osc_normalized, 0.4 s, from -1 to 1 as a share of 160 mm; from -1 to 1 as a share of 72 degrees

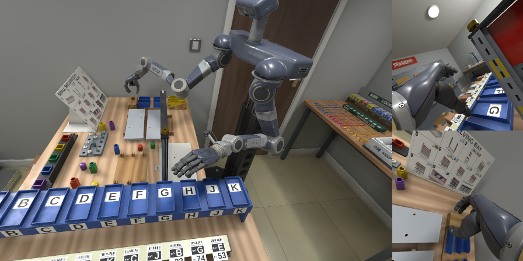R 582 -452 978, -3 2 -100, 87 -48 -4, 42, tips 15 18 124, 23 76 125, 6 76 125, -10 40 66, -21 39 59. L 481 391 1071, 74 22 -63, -58 -26 -77, 96, tips 15 12 123, 21 -106 124, 4 -106 125, -13 -107 122, -28 -104 102. Base. Camera 638 808 1610, -33 -72 -61, -94 34 10

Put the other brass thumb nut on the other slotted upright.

[0.000, -0.525, -0.282, -0.005, -0.012, -0.108, 0.11, 0.000, 0.000, 0.000, 0.000, 0.000, 0.000, 0.000, 0.000, 0.000, 0.000, 0.000, 0.000, 0.000, 0.000, 0.000, 0.000, 0.000, 0.000, 0.000, 0.000, 0.000, -1.00, 0.000, 0.000, 0.000, 0.000, 0.000, 0.000, 0.000, 0.000, 0.000, 0.000, 0.000, 0.000, 0.000, 0.000, 0.000, 0.000, 0.000, 0.000]
